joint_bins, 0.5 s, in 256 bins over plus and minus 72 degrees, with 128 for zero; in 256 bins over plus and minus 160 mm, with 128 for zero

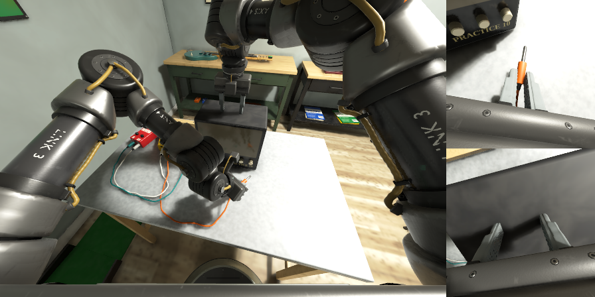R joints 124 -12 -133 54 -68 56 -13, 615 -30 252, 1 0 -100, -22 -98 0, 59. L joints 104 -1 -117 129 -47 -45 -20, 414 -64 64, 43 -50 -75, -75 -66 0, 12. Torso joints 672. Base. Camera 128 1 549, 69 0 -72, 0 -100 0

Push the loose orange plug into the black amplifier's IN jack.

128 128 128 128 128 128 128 139 139 122 109 137 103 124 202 1 129 128 128 128
